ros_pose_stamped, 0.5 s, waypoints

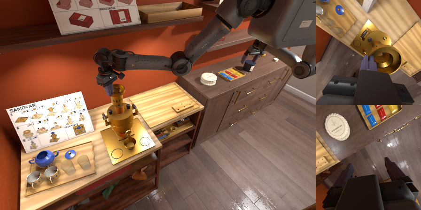R 367 -270 1149, 16 -1 -99, -7 -100 0, 94. L 174 806 1181, 0 3 -100, 68 -73 -2, 5. Base. Camera -565 763 1732, 71 -22 -67, -28 -96 3
right_pose: {position: {x: 0.3671, y: -0.2699, z: 1.1489}, orientation: {x: 0.996, y: -0.033, z: 0.079, w: 0.001}}
right_gripper: {position: 0.0940}
left_pose: {position: {x: 0.1736, y: 0.8064, z: 1.1813}, orientation: {x: -0.931, y: -0.364, z: -0.007, w: 0.012}}
left_gripper: {position: 0.0050}
base: {forward: 0.0000, left: 0.0000, turn_left: 0.000}

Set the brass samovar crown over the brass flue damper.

right_pose: {position: {x: 0.3672, y: -0.2699, z: 1.1489}, orientation: {x: 0.996, y: -0.033, z: 0.079, w: 0.001}}
left_pose: {position: {x: 0.1737, y: 0.8066, z: 1.1759}, orientation: {x: -0.931, y: -0.364, z: -0.003, w: 0.001}}
left_gripper: {position: 0.0000}
base: {forward: 0.0000, left: -0.0001, turn_left: 0.000}
